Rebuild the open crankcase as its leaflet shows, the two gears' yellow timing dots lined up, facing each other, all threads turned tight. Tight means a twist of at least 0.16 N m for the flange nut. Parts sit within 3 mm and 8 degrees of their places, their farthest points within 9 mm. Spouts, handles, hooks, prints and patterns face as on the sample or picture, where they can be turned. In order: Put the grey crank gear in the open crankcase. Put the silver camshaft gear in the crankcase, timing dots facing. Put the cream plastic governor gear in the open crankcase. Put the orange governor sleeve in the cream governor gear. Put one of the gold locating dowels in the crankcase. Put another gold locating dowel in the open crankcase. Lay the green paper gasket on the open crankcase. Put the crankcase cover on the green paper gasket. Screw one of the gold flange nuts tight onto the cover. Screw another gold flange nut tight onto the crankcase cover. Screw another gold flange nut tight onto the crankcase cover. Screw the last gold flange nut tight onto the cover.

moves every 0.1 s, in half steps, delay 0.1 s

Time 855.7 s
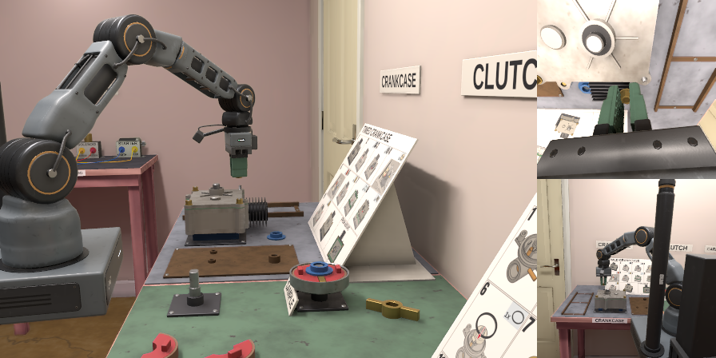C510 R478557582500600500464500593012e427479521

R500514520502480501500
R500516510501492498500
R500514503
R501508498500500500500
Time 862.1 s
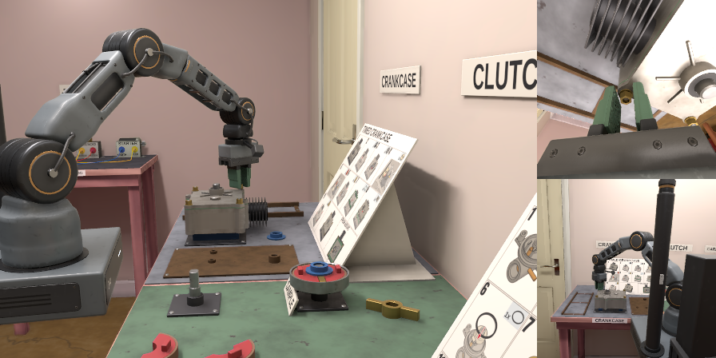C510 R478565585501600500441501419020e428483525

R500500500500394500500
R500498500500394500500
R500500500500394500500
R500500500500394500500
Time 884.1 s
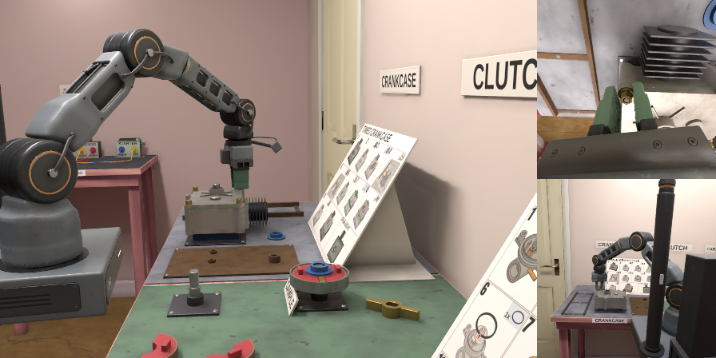C510 R478566585500600501555500416020e428483525

R500500500500394500500
R500500500500394500500
R498500499500394500500
R498500499500394500500
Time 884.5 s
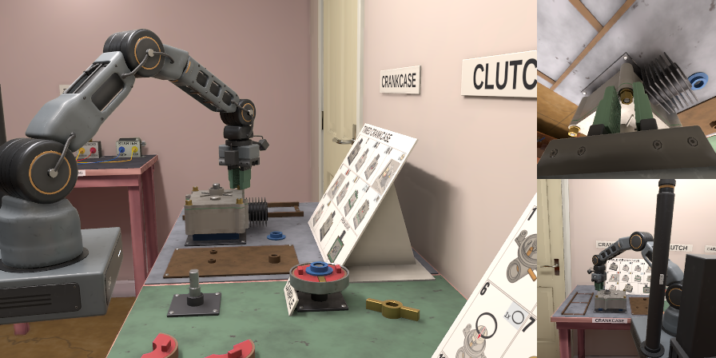C510 R478566585500600501598500481020e429483525

R500498500500394500500
R500500500500396500500
R501500498500396500500
R501500498500394500500
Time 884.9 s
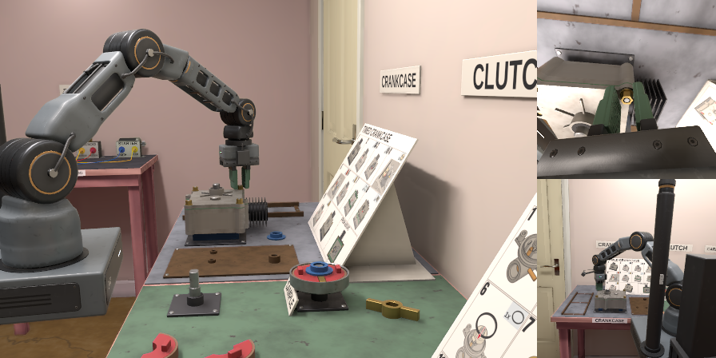C510 R478566585500600500587500550020e429484525

R500500500501394498500
R500500500501394498500
R500498500500396500500
R500500500500402500500
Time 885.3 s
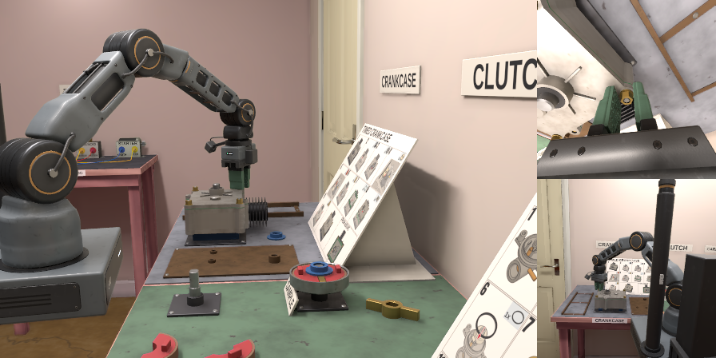C510 R478566585500600501524499597020e428483525

R500500500500440500500
R500500500500478500500
hold
R500500500500500500487
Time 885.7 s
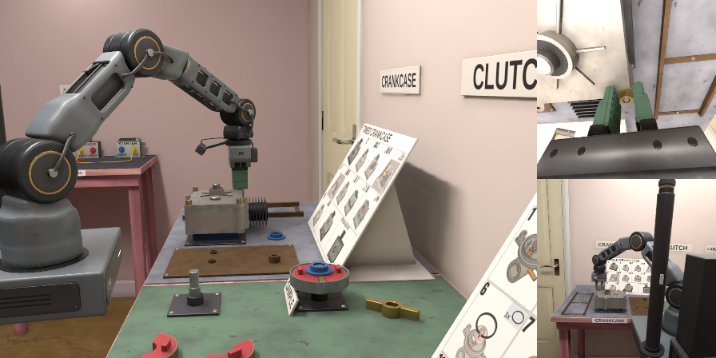C510 R478566585500600501487500599020e429484525

hold
hold
hold
hold
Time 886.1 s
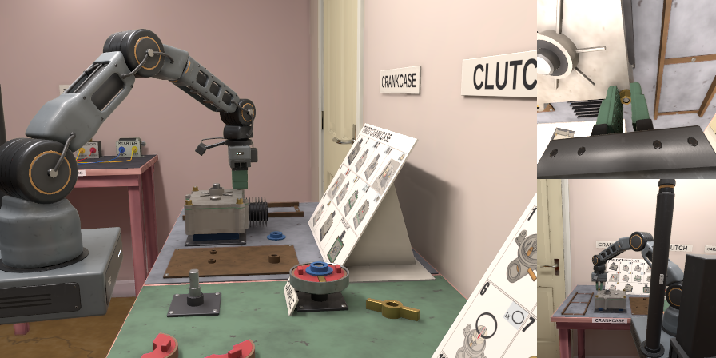C510 R478566585500600500487500599012e428483525

hold
R500500500500508500500
R500500500500544500500
R500500500500582500500
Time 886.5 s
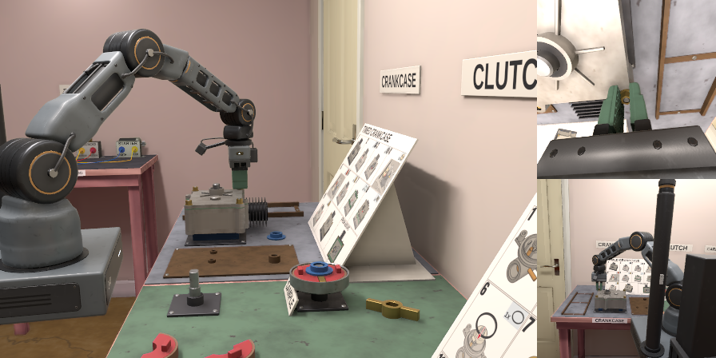C510 R478566585500600500510500599012e428483525

R500500500500598500500
R500500500500602500500
R500500500500604500500
R500500500500604500500
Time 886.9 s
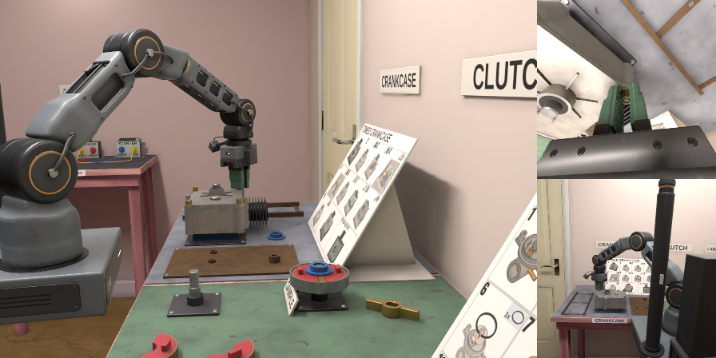C510 R478566585500600501577499564012e428483525

R500500500500604500500
R500500500500604500500
R500500500500602500500
R500500500500602500500
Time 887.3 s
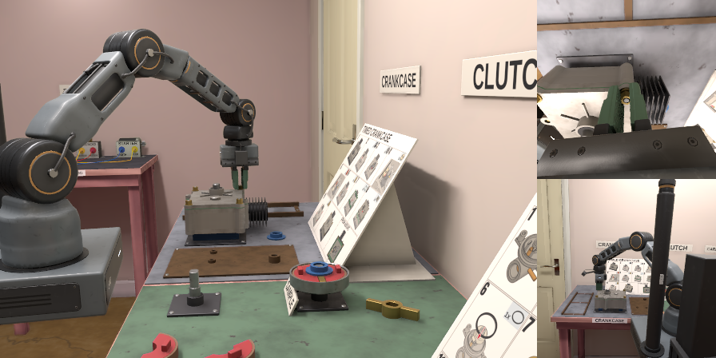C510 R478566585500600501600500500012e428483525

R500500500500602500500
R500500500500604500500
R500500500500604500500
R500500500500602500500
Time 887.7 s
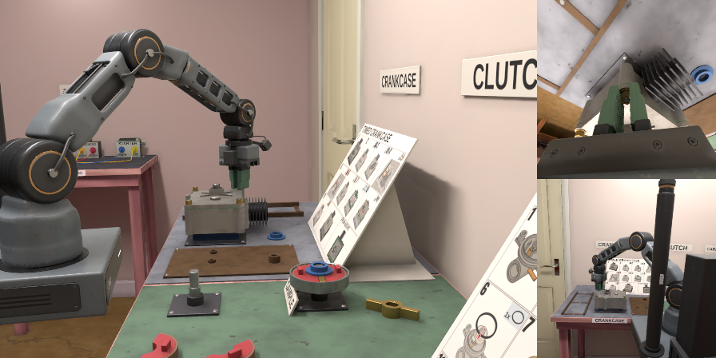C510 R478566585501600500564500423012e428484525

R500500500500604500500
R500500500500604500500
R500500500500604500500
R500500500500602500500
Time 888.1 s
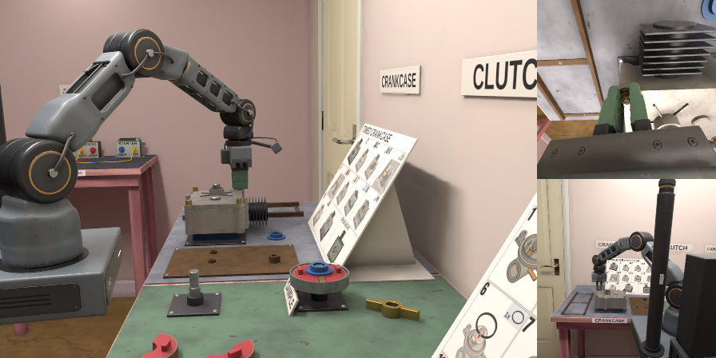C510 R478566585501600500500500400012e429484525

R500500500500602500500
R500500500500596500500
R500500500500560500500
R500500500500522500500
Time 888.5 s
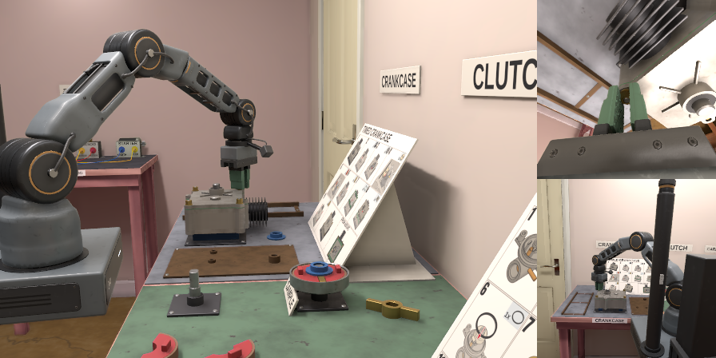C510 R478566585500600500441500420012e429484525

hold
hold
R500500500500504500510
R500500500500504500508
hold
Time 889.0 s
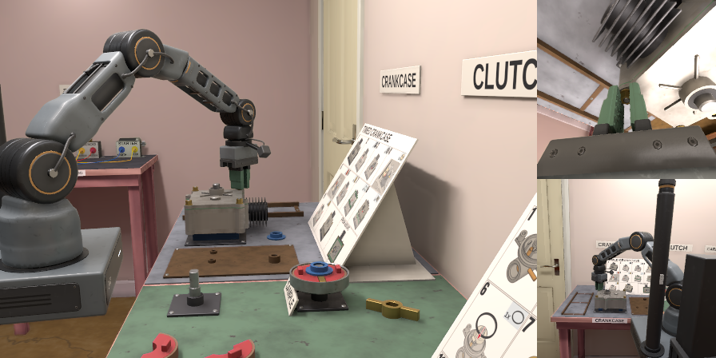C510 R478566585500600500440500420015e429484525

hold
hold
hold
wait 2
R500492500
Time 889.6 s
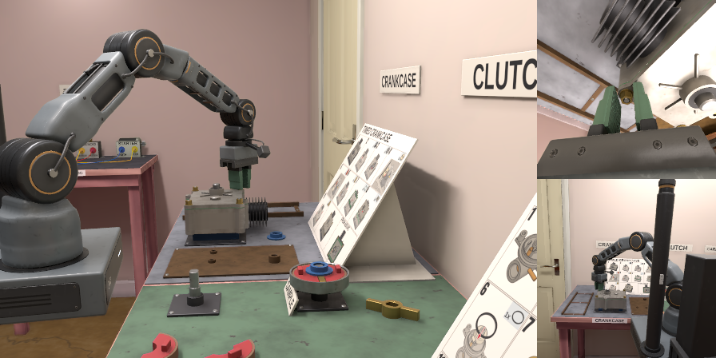C510 R478566585500600500439500421020e429484525

R500480500
R500464500
R498450499
R495432494
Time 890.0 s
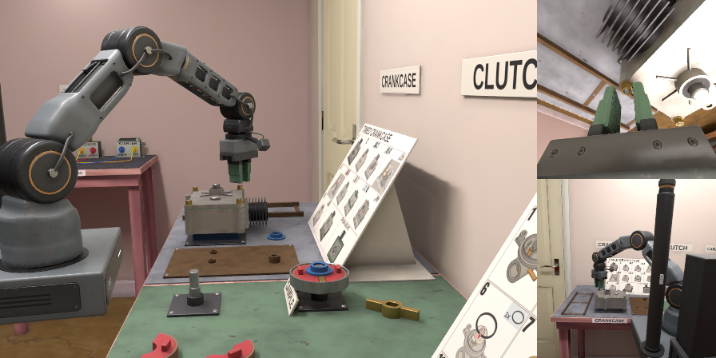C510 R478559585500600500439500421020e427481523

R490422487500500500540
R475424469
R461434452
R454448444
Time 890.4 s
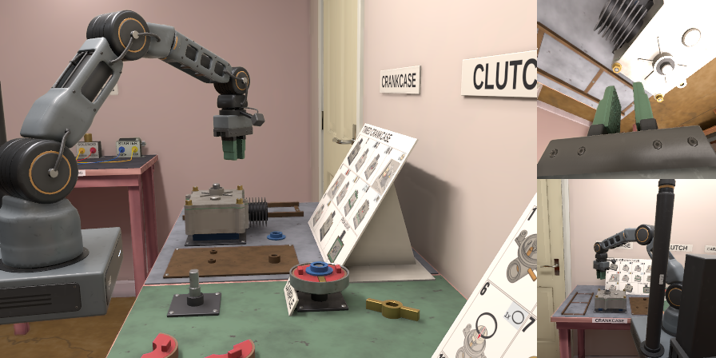C510 R471541577501600501439501421026e420472515

R454458444
R463470453
R472476464
R481484476
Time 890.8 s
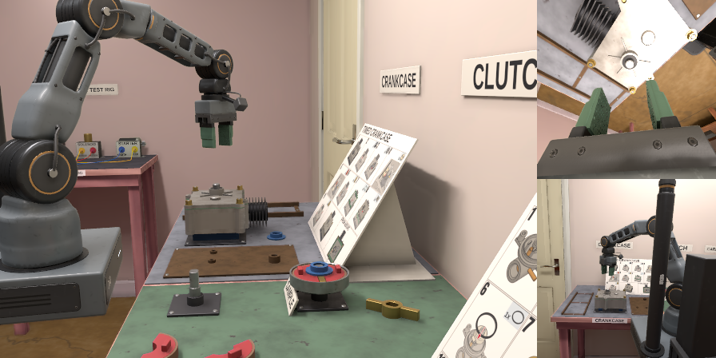C510 R464535568501600501439501421060e412465505

R487490483
R493494490
R496496495
hold
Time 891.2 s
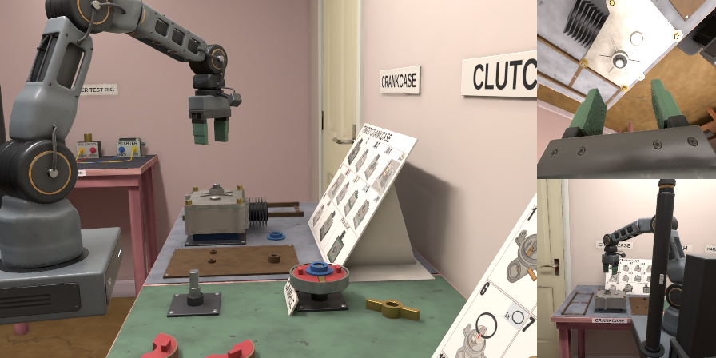C510 R462534566501600500439501421060e410463502

hold
hold
hold
hold
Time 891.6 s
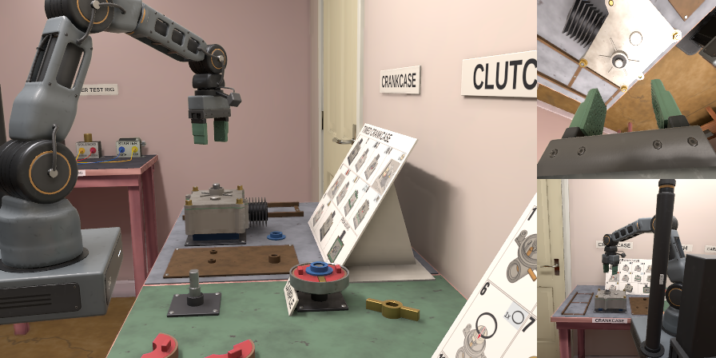C510 R462534566500600500439500421060e410463502

hold
hold
hold
hold
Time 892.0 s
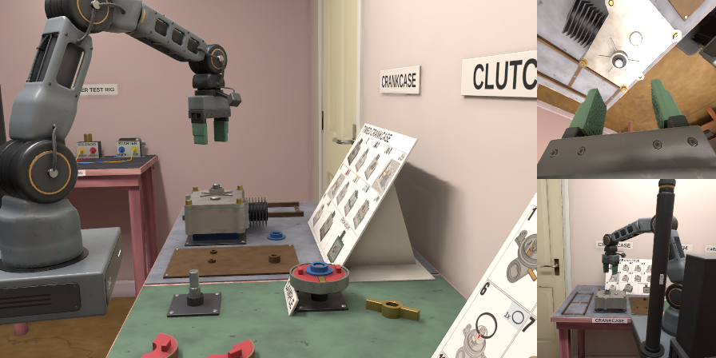C510 R462534566500600500439500421060e410463502

done
